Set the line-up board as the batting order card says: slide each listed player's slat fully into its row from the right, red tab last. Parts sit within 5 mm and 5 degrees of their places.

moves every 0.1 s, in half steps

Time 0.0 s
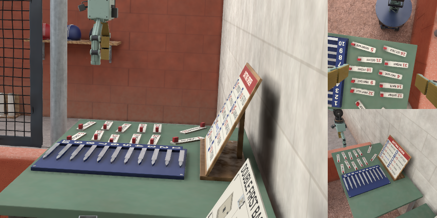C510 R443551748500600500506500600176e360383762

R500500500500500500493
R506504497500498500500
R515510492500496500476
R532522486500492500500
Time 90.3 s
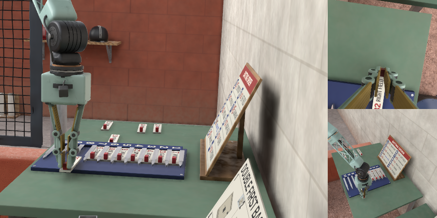C510 R438604602500600498400500506011e381440671

R501514517497500500500
R501512520
R502508524500500500500
R502506530
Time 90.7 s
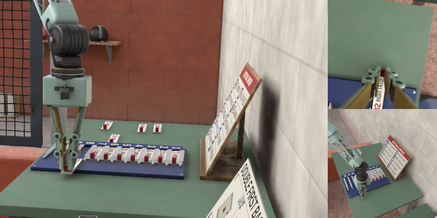C510 R438606607500600497400500506011e382439673

R503504535
R503502541
R503502547501500501500
R503504555503500500500
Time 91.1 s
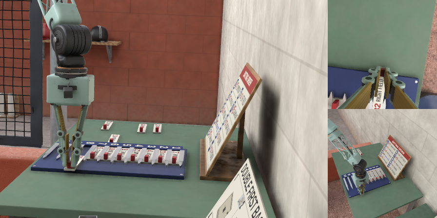C510 R439606616500600498400500506011e383436677

R503504561503500500500
R505502565503500500500
R505500568
R505500568
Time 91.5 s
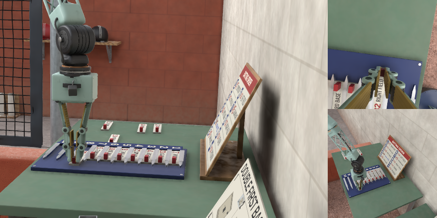C510 R440607631500600499400500506011e385431683

R505500562
R505500554
R501500542
R501500531
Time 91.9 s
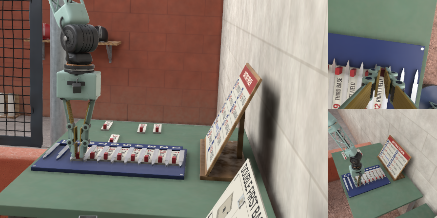C510 R440607642500600499400500506011e387428690

R501500520
R502500513
R502500507
hold
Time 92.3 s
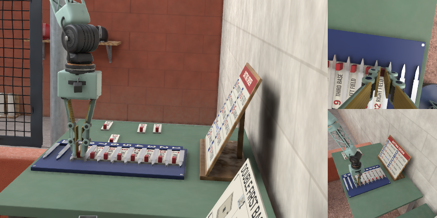C510 R441607644500600499400500506011e388427691

R499500501503500500500
hold
hold
R501500501500500500519
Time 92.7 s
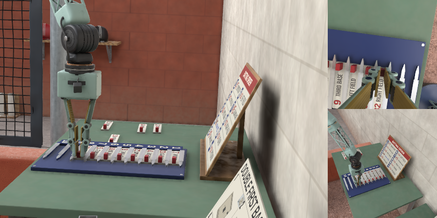C510 R440607644500600499400500506011e388427691

R500500500
hold
hold
hold
hold
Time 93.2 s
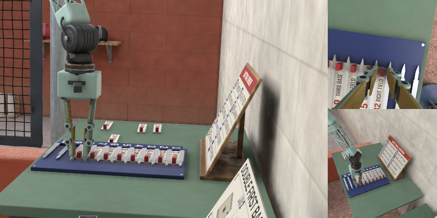C510 R440607644500600499400500506030e388427691

hold
hold
R500490500
R500480500
R501470501
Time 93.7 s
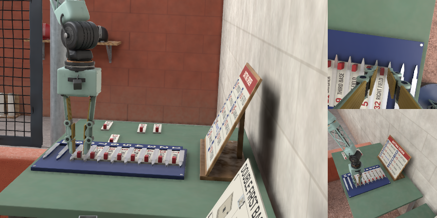C510 R440604644500600499400500506030e387426692

R503468506
R511470524
R517476543
R526488566501498501500
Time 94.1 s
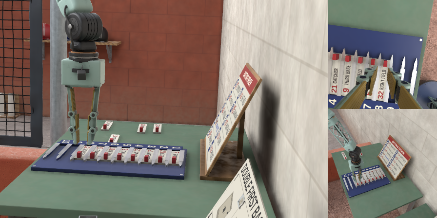C510 R443598649501600499400501506030e386421697

R534496581
R541500594
R541500599
R540500601500498500500
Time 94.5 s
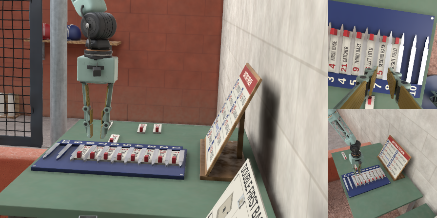C510 R451598669500600499400500506030e392419709

R541500602
R541500602503498500500
R543500601
R543500601504498498500
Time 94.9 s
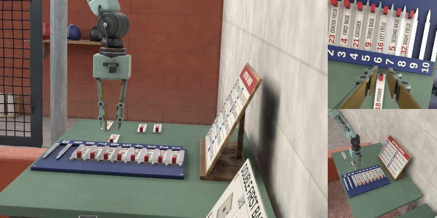C510 R461598694500600498400500504030e398417723

R541500602
R540500601
R541500602503498500500
R543500601
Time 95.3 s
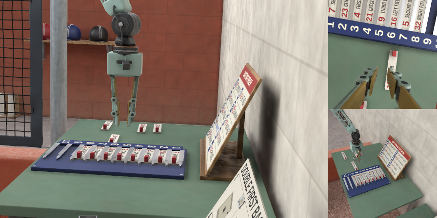C510 R470598716499600498400499503030e404417737

R543500601504498498500
R541500599
R541502596
R538506591
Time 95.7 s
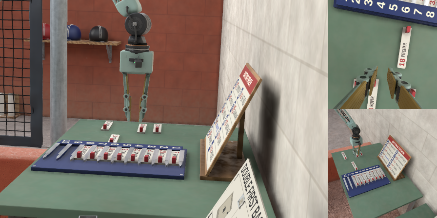C510 R479598738500600499400500502030e409418751

R532510580503498500500
R524514559
R517516538
R506516517
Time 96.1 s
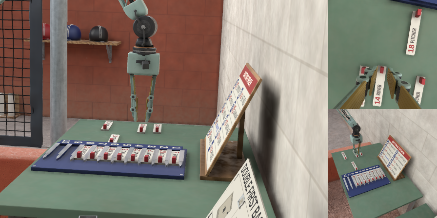C510 R483600749499600499400499501030e413421759

R503514506
hold
hold
hold
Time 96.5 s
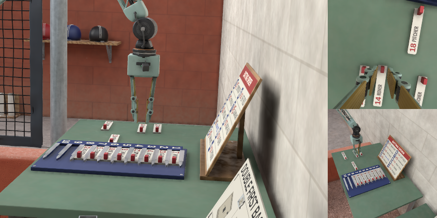C510 R483602750499600500400499501030e414423759

hold
R500512500
R500524500
R500530500
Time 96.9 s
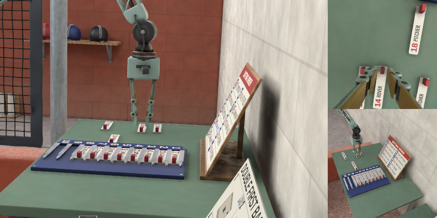C510 R483606750499600500400499501030e416424758

R499526499
R499518499
R500514500501500499470
hold
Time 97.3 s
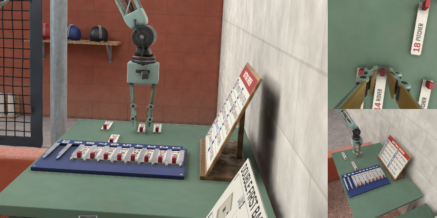C510 R483609750500600500400500501026e418427758

R500504500
hold
hold
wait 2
R500492500
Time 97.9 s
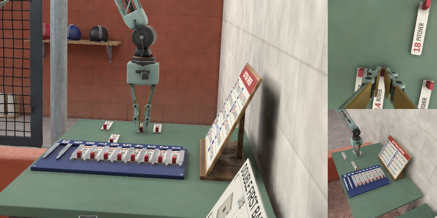C510 R483610750500600501400500501011e418427758

R500480500
R499464499
R497456494
R492454479499500501500
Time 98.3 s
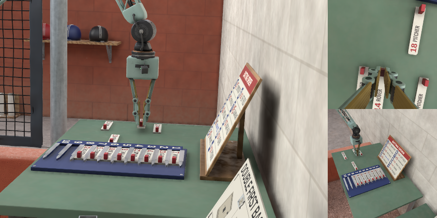C510 R483603749501600500400501501011e414422758

R486458459
R477470437
R469480419
R465492406500502500500
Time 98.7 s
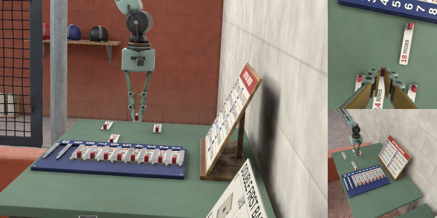C510 R478596736500600500400500501011e408417751

R463500402
R462500401
R463500399
R463500399496502502500
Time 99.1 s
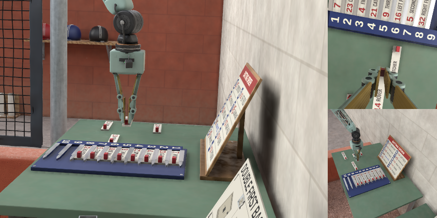C510 R470596715501600501400501502011e403416736

R461500398
R462498401
R462500401
R463500399
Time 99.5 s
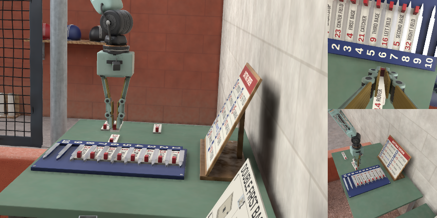C510 R463595695501600501400500503011e398416723

R461500398496502502500
R460500399
R462500401
R463500399
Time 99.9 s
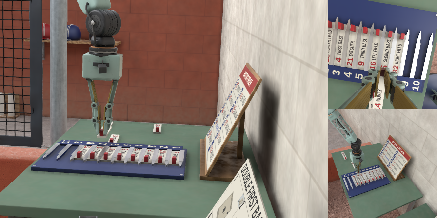C510 R454596673500600500400500503011e392418710

R463500399497502500500
R462502401
R462500401
R461500398496502502500
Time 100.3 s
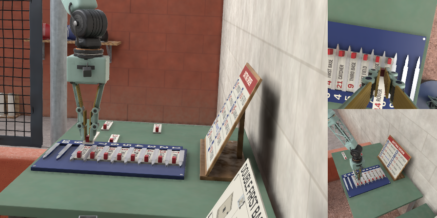C510 R446596651500600500400500504011e386421697

R461500398
R462502401
R462502401
R463500402
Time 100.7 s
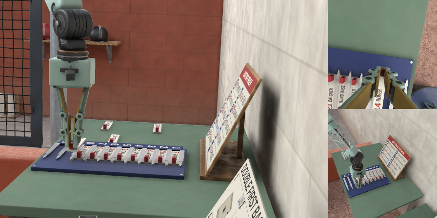C510 R436596626500600500400500505011e380426685

R464504403497502500500
R468512412
R472520424
R480524448
